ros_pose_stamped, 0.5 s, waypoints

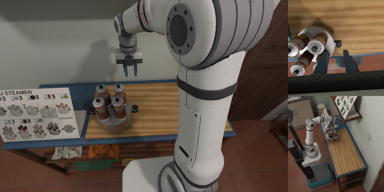R 503 155 327, 0 0 -100, -4 -100 0, 32. Base. Camera 0 142 753, 64 -6 -77, -10 -100 0
pose: {position: {x: 0.5028, y: 0.1554, z: 0.3266}, orientation: {x: 1.000, y: -0.022, z: 0.000, w: 0.001}}
gripper: {position: 0.0322}
base: {forward: 0.0000, left: 0.0000, turn_left: 0.000}

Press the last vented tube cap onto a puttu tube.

pose: {position: {x: 0.5052, y: 0.1082, z: 0.3227}, orientation: {x: 1.000, y: -0.022, z: -0.001, w: 0.003}}
base: {forward: -0.0002, left: 0.0000, turn_left: 0.000}
